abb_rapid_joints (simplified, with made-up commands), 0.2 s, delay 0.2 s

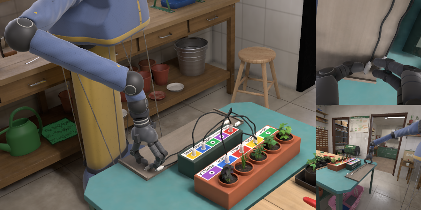R joints 79 76 -107 103 -56 -16 116, 627 -620 801, 15 -6 -99, 99 -3 16, 21, tips 0 -22 159, 15 21 161, -15 21 160. Torso joints 791. Base. Camera 1501 -1843 1878, -49 73 -47, 85 52 -7
MoveAbsJ [79.2,76.3,-107.3,103.3,-56.5,-15.7,115.8], v10, fine, tool0;
g_MoveTo 21.2;
Set_thumb [0.0,-22.5,158.7];
Set_index [15.2,21.5,160.5];
Set_middle [-15.2,20.9,160.2];
Set_torso [790.8];
Set_base [0.0,0.0,0.0];

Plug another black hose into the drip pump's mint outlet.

MoveAbsJ [78.7,76.2,-107.4,103.0,-55.8,-15.8,115.6], v10, fine, tool0;
Set_thumb [0.0,-22.9,158.7];
Set_index [15.2,22.2,160.6];
Set_middle [-15.2,21.2,160.0];
Set_base [0.1,0.0,0.0];
